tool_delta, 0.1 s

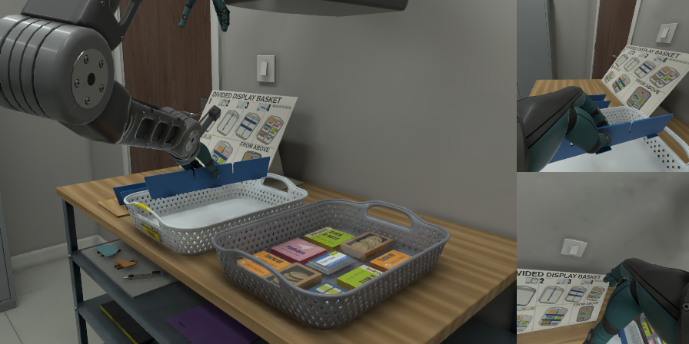R -155 -96 1293, -7 100 6, 99 7 15, 96, tips 15 -12 123, 21 106 124, 4 106 125, -13 107 122. L -104 246 971, 51 73 46, 58 11 -80, 0, tips 15 -38 123, 21 -52 125, 4 -52 124, -12 -48 122. Base. Camera 367, 0 25 97, 100 0 0

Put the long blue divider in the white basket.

R500500500500500500500 L479520524498501501500t501491497i500506498m500500500r500502499 B500500500
